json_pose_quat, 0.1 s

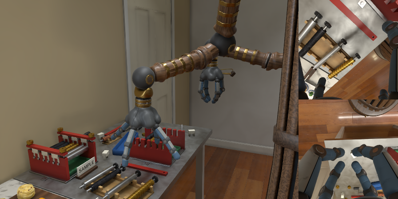R 464 -75 981, 0 -1 -100, 32 95 -1, 31, tips 0 -25 178, 26 0 179, 0 26 178, -26 0 179. L 306 473 895, 6 2 -100, 40 -92 0, 195, tips 0 109 179, 146 0 158, 0 -110 179, -146 0 158. Base. Camera -462 944 1309, 81 -54 -23, -56 -83 -3
{"right": {"position": [0.464, -0.075, 0.981], "rotation": [0.001, 0.163, 0.987, -0.003], "gripper": 0.031, "thumb": [0.000, -0.025, 0.178], "index": [0.026, 0.000, 0.179], "middle": [0.000, 0.026, 0.178], "ring": [-0.026, 0.000, 0.179]}, "left": {"position": [0.306, 0.473, 0.895], "rotation": [0.005, -0.979, -0.204, -0.031], "gripper": 0.195, "thumb": [0.000, 0.109, 0.179], "index": [0.146, 0.000, 0.158], "middle": [0.000, -0.110, 0.179], "ring": [-0.146, 0.000, 0.158]}, "base": [0.000, 0.000, 0.000]}

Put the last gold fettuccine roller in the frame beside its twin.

{"right": {"thumb": [0.000, -0.026, 0.178], "index": [0.027, 0.000, 0.179], "middle": [0.000, 0.025, 0.178]}, "left": {"position": [0.263, 0.508, 0.885], "rotation": [0.009, -0.980, -0.195, -0.035], "ring": [-0.145, 0.000, 0.158]}}
